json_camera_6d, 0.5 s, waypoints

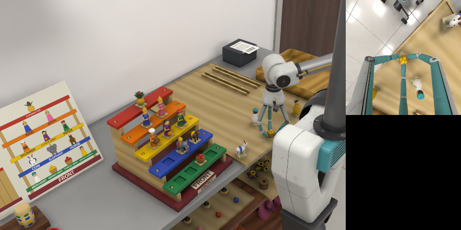R 385 68 1562, 9 81 57, -82 -26 50, 28, tips 0 -20 200, 17 10 200, -18 11 200. Base. Camera 1028, -9 -81 -57
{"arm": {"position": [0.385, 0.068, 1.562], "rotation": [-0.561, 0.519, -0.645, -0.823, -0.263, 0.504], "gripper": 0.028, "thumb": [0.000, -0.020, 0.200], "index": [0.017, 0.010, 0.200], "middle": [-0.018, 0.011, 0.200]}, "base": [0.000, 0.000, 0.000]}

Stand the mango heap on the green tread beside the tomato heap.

{"arm": {"position": [0.384, 0.058, 1.555], "rotation": [-0.564, 0.516, -0.644, -0.821, -0.263, 0.507], "gripper": 0.011, "thumb": [0.000, -0.014, 0.197], "index": [0.008, 0.005, 0.196], "middle": [-0.009, 0.005, 0.196]}, "base": [0.000, 0.001, 0.000]}
